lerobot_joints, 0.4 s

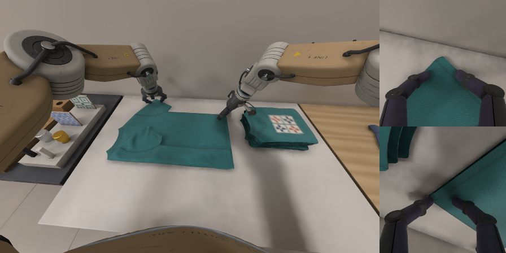R joints 110 9 -126 66 -45 25 22, 557 -119 17, 20 26 -95, -72 69 4, 30, tips 0 -23 146, 0 23 147. L joints 106 5 -128 52 -56 4 -111, 639 232 17, 46 15 -87, 28 -96 -2, 40, tips 0 29 146, 0 -28 147. Torso joints 380. Base. Head 5 49. Camera 113 6 445, 65 5 -76, 8 -100 0
{"right_j1.pos": 110.2, "right_j2.pos": 8.9, "right_j3.pos": -126.0, "right_j4.pos": 65.9, "right_j5.pos": -44.6, "right_j6.pos": 24.7, "right_j7.pos": 21.5, "right_grip.pos": 24, "right_thumb_x.pos": 0.0, "right_thumb_y.pos": -23.4, "right_thumb_z.pos": 146.0, "right_index_x.pos": 0.0, "right_index_y.pos": 23.0, "right_index_z.pos": 146.9, "left_j1.pos": 105.6, "left_j2.pos": 4.5, "left_j3.pos": -128.2, "left_j4.pos": 52.0, "left_j5.pos": -56.0, "left_j6.pos": 4.3, "left_j7.pos": -110.6, "left_grip.pos": 32, "left_thumb_x.pos": 0.0, "left_thumb_y.pos": 28.6, "left_thumb_z.pos": 146.1, "left_index_x.pos": 0.0, "left_index_y.pos": -28.0, "left_index_z.pos": 146.9, "t1.pos": 380.3, "forward.pos": 0.0, "left.pos": 0.0, "turn_left.pos": 0.0, "pan.pos": 4.7, "tilt.pos": 49.4}

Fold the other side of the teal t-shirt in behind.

{"right_j1.pos": 110.2, "right_j2.pos": 8.9, "right_j3.pos": -125.6, "right_j4.pos": 66.7, "right_j5.pos": -44.8, "right_j6.pos": 24.3, "right_j7.pos": 22.1, "right_grip.pos": 14, "right_thumb_x.pos": 0.0, "right_thumb_y.pos": -16.8, "right_thumb_z.pos": 145.9, "right_index_x.pos": 0.0, "right_index_y.pos": 14.9, "right_index_z.pos": 146.5, "left_j1.pos": 105.7, "left_j2.pos": 4.7, "left_j3.pos": -128.1, "left_j4.pos": 52.7, "left_j5.pos": -56.3, "left_j6.pos": 4.0, "left_j7.pos": -110.4, "left_grip.pos": 22, "left_thumb_x.pos": 0.0, "left_thumb_y.pos": 21.9, "left_thumb_z.pos": 146.1, "left_index_x.pos": 0.0, "left_index_y.pos": -20.2, "left_index_z.pos": 146.9, "t1.pos": 380.0, "forward.pos": 0.2, "left.pos": 0.0, "turn_left.pos": 0.0, "pan.pos": 4.7, "tilt.pos": 49.4}
